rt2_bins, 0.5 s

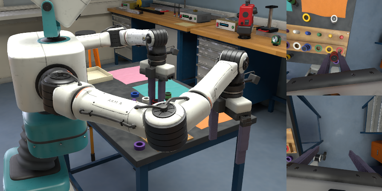R 485 -355 115, 0 0 -100, 0 -100 0, 128. L 413 -6 113, -1 0 -100, 44 -90 -1, 31. Base. Camera -26 -1048 628, 32 86 -39, 93 -35 -2

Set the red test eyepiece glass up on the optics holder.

0 128 128 128 128 128 128 0 128 102 90 128 128 128 205 128 128 128
